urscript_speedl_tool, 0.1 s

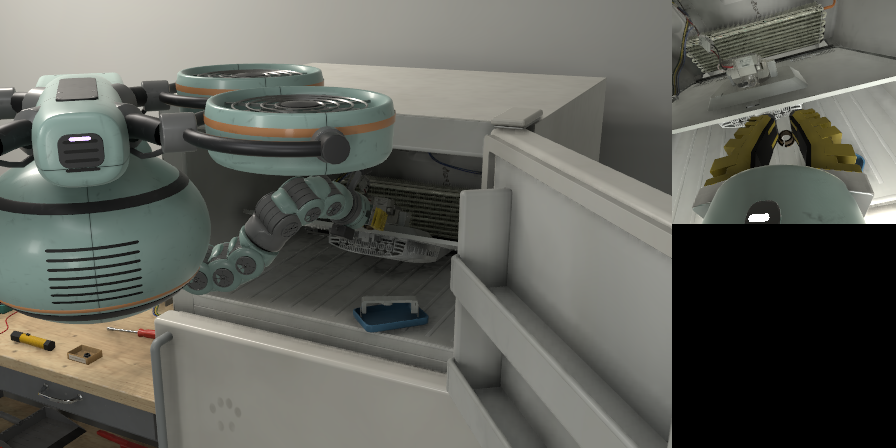R 64 462 1475, 49 47 74, 83 2 -56, 15. Camera 648, 0 30 95, 100 1 0

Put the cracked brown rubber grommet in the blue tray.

speedl(in_tool([-0.083, 0.086, -0.033, 0.35, -0.51, -0.24]), a=5)
rq_move(223)
